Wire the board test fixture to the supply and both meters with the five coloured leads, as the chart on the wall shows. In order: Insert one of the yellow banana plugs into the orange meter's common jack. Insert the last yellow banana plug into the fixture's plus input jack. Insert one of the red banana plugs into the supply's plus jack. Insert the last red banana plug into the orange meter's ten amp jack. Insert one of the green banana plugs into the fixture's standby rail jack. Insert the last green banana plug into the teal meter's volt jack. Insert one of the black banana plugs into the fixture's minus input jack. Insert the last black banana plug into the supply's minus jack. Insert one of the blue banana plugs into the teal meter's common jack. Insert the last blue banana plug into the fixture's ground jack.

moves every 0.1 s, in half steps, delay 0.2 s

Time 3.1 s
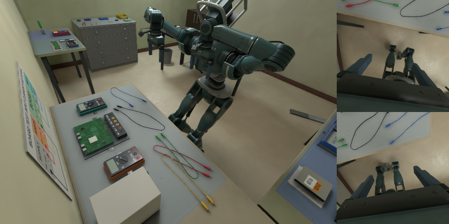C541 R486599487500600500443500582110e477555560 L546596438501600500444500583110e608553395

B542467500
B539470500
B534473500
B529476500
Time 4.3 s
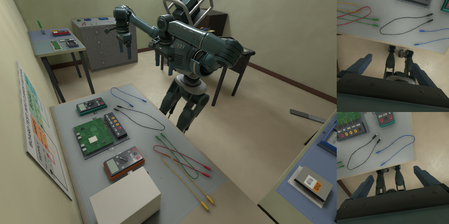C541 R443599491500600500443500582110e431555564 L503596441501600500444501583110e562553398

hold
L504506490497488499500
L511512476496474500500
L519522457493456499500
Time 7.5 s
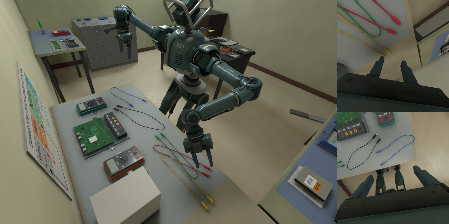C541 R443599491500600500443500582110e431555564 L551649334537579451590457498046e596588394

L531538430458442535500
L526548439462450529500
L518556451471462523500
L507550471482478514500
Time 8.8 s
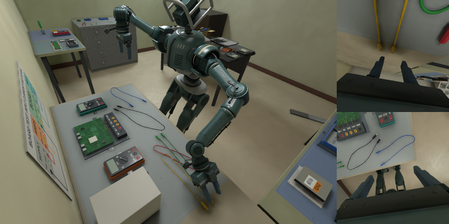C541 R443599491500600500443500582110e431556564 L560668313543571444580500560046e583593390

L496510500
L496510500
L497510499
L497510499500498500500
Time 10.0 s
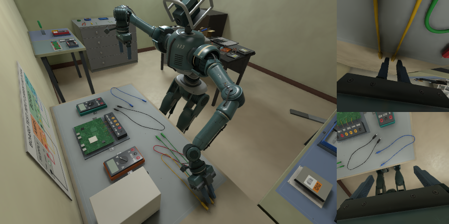C541 R443599491500600500443500582110e431556564 L558674313544571444579500562021e579596389

L500510500500498500500
L500500500500500500500
hold
hold
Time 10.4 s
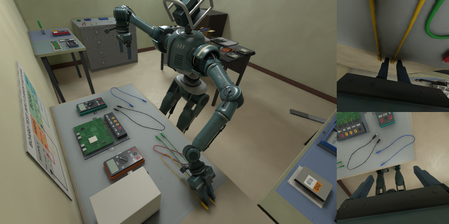C541 R443599491500600500443500582110e431555564 L558676313544570444578500562021e577596389

hold
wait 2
L500500500500500500479
L500500500500498500500
hold
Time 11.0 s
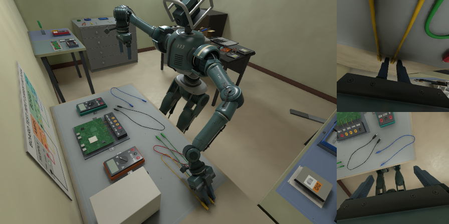C541 R443599491500600500443500582110e431556564 L558676313544571444579500562021e578596389

hold
hold
hold
L500488500
L498472501
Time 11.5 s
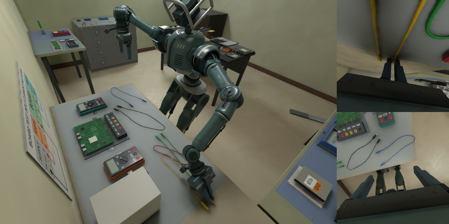C541 R443599491500600500443500582110e431556564 L558676313544571445578500562010e577596389

L492446506500500506500
L479428513500498515500
L449430528501492532500
L417442544501486549500
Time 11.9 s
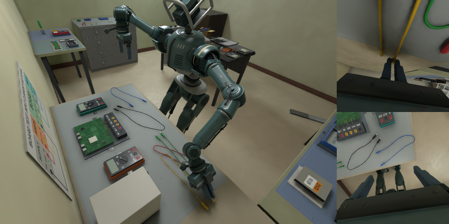C541 R443599491500600500443500582110e431556564 L557669313543572445578501562010e581594389

L397454554504484561500
L390462559508482566500
L387468561513480566500
L386472564517478567500
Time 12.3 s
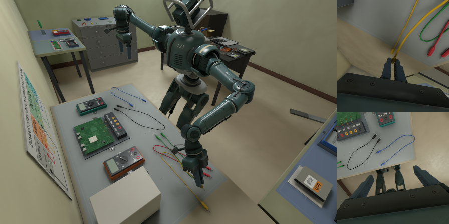C541 R443599491500600500443500582110e431556564 L541656322521583448568526569010e589591392

L384476564523476564500e496492502
L384480564527476564500e492494497
L382484565533478562500e488498497
L383490567536480561500e484502494
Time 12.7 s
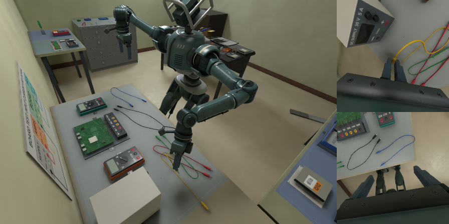C541 R443599491500600500443500582110e431555564 L516650336485590460537542583010e590590392

L381492568540480559500
L387500567544480553500
L400516557541484546500
L421534544533488536500
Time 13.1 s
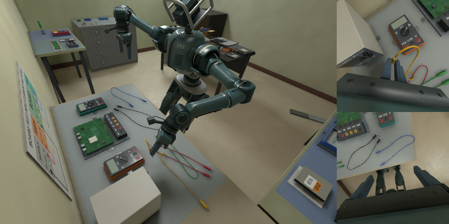C541 R443599491500600500443500582110e431555564 L487647353446582481501523597010e585590390

L453544527520494522500
L481548510508498509500
L496538502503500503500
L501526502
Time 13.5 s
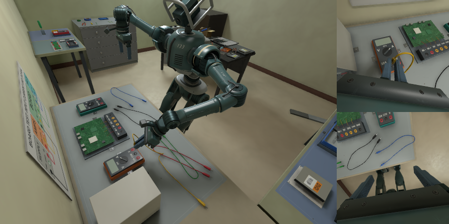C541 R443599491500600500443500582110e431555564 L473652361431572493491502600010e580594389

L500514500
L500508500
hold
hold
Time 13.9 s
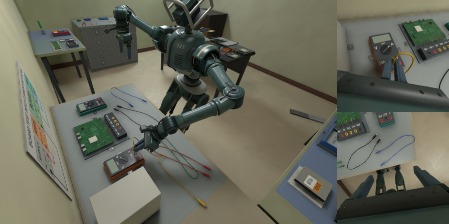C541 R443599491500600500443500582110e431555564 L473658362430571494491500600010e579596389

hold
L504508505
L508514508
L505514507
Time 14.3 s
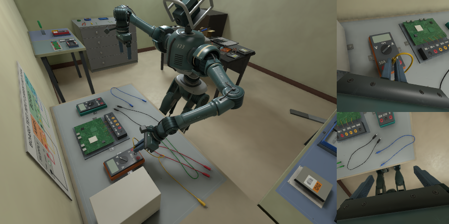C541 R443599491500600500443500582110e431555564 L473659362430571494491500600010e579596389

L501512502
L496512500
L493512499
L496510500
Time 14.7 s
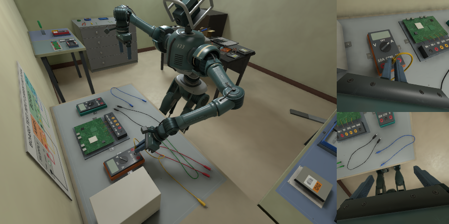C541 R443599491500600500443500582110e431555564 L474662363430571494491500600010e578597389

L500510500
hold
L502506499500500500500
hold
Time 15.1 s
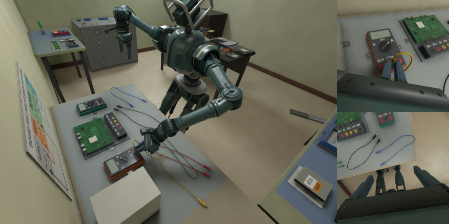C541 R443599491500600500443500582110e431555564 L473664363430571494491500600010e578598389

hold
L502510499
L502516499
L502520499
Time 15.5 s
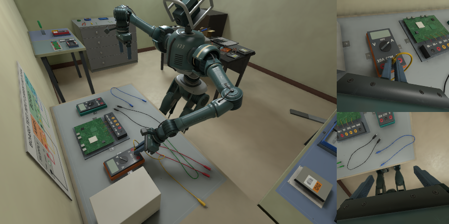C541 R443599491500600500443500582110e431555564 L473664363429570494491500600010e578598389

L502522499
L502526499
L502528499
hold
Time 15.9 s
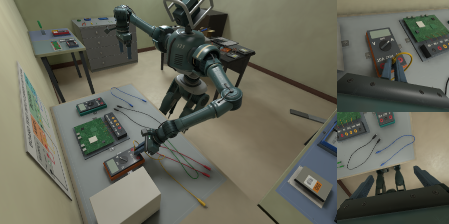C541 R443599491500600500443500582110e431555564 L473665363428570493491500600010e578599389

Le490496498
hold
hold
L502516499
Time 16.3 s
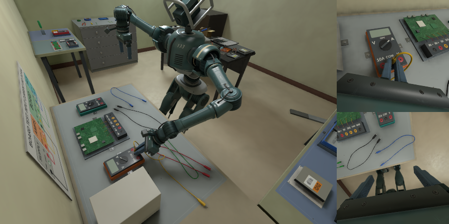C541 R444599491500600500443500582110e431556564 L473666363428569493491500600010e577598389

L502510499
L500504500
L500500500
L502498499
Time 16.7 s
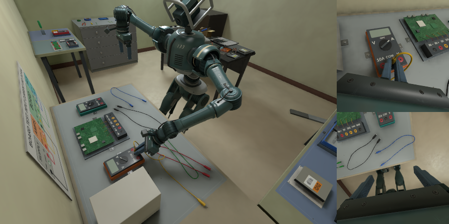C541 R443599491500600500443500582110e431556564 L473666363429570494491500600010e577598389

hold
hold
L502500499500500500510
L502502499500500500508
hold
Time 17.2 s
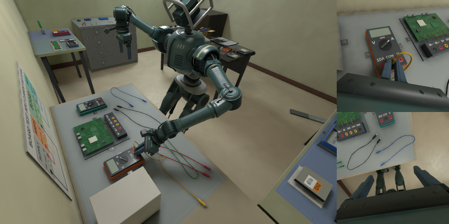C541 R443599491500600500443500582110e431556564 L473666363429571494491500600010e577598389

L501500502
L505488502
L515474500
L530456500498500496500
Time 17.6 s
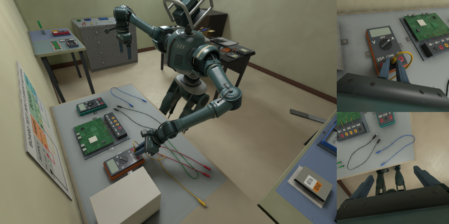C541 R443599491500600500443500582110e431556564 L473666363429571494491500600018e578597389

L547444493494502492528
L568450471484504477500
L587464448473508457500
L596480433470512445500
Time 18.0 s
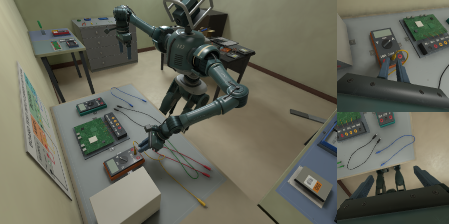C541 R443599491500600500443500582110e431556564 L480657362432573492492502600024e584594390

L599492426470514439500
L600500423472516434500
L600504423476516432500
L601510425479516431500e466488492
